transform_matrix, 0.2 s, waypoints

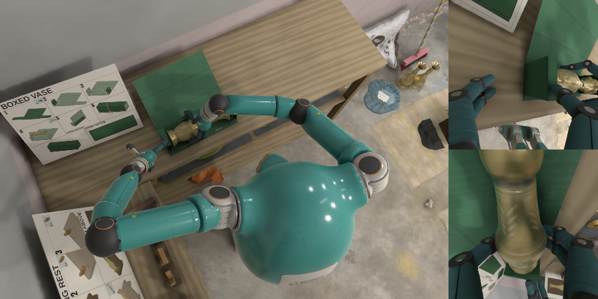R 410 278 40, 1 51 -86, -94 -28 -18, 63, tips 0 -44 145, 12 36 146, -12 36 146. L 348 422 66, 58 -29 -76, 25 -83 50, 92, tips 0 55 145, 12 -54 147, -12 -54 146. Base. Camera -94 275 1325, 29 -9 -95, -21 -98 3
right matrix: 0.328 -0.945 0.015 0.410 -0.816 -0.276 0.508 0.278 -0.476 -0.179 -0.861 0.040; gripper: 0.063; thumb: 0.000 -0.044 0.145; index: 0.012 0.036 0.146; middle: -0.012 0.036 0.146
left matrix: 0.780 0.245 0.576 0.348 0.476 -0.830 -0.291 0.422 0.407 0.501 -0.764 0.066; gripper: 0.092; thumb: 0.000 0.055 0.145; index: 0.012 -0.054 0.147; middle: -0.012 -0.054 0.146
base: 0.000 0.000 0.000

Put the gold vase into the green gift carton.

right matrix: 0.328 -0.944 0.015 0.410 -0.817 -0.276 0.506 0.278 -0.474 -0.179 -0.862 0.040; gripper: 0.062; thumb: 0.000 -0.045 0.145; index: 0.012 0.037 0.147; middle: -0.012 0.037 0.147
left matrix: 0.781 0.247 0.574 0.347 0.474 -0.833 -0.287 0.424 0.407 0.496 -0.767 0.065; gripper: 0.088; thumb: 0.000 0.052 0.146
